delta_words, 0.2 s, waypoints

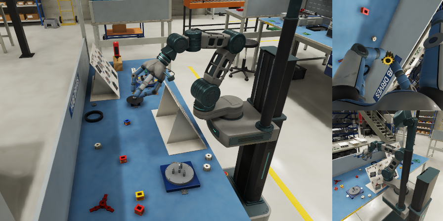R -123 487 942, -64 71 -29, -77 -62 18, 20, tips 0 -19 157, 109 0 150, 0 20 157, -98 0 156. Base. Camera 1656, 0 53 85, 100 0 0

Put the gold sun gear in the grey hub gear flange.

R right 37 up 2 near 41 tipaway 3 ccw 8 close 15t500514494i500500500m500478488r500500500 B500500500
